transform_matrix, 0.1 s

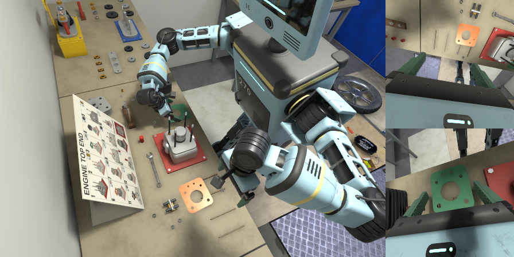R 371 -193 37, -65 -8 -76, -1 100 -10, 110. L 397 330 289, 0 0 -100, 0 -100 0, 110. Base. Camera 653 505 920, -30 -51 -81, -91 39 8
right matrix: -0.763 -0.005 -0.646 0.371 0.058 0.995 -0.076 -0.193 0.644 -0.095 -0.759 0.037; gripper: 0.110
left matrix: 1.000 0.005 0.004 0.397 0.005 -1.000 0.000 0.330 0.004 0.000 -1.000 0.289; gripper: 0.110
base: 0.000 0.000 0.000

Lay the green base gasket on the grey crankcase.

right matrix: -0.768 -0.005 -0.641 0.371 0.064 0.994 -0.084 -0.194 0.638 -0.106 -0.763 0.032
left matrix: 1.000 0.005 0.004 0.397 0.005 -1.000 0.001 0.330 0.004 -0.001 -1.000 0.289
